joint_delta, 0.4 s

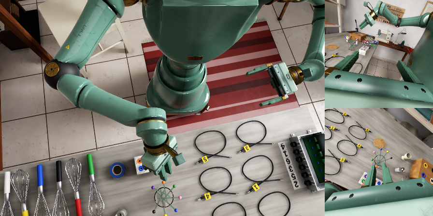R joints 81 39 -76 105 74 -83 35, 586 -132 259, 61 19 -77, 70 -58 41, 17. L joints -30 53 10 127 -59 58 -106, 303 203 230, 29 -95 -7, -96 -29 3, 110. Torso joints 365. Camera 562 -155 956, -26 2 -97, 3 100 2

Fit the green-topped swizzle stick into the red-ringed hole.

R458479485412468618232500 L500500500499500501499500
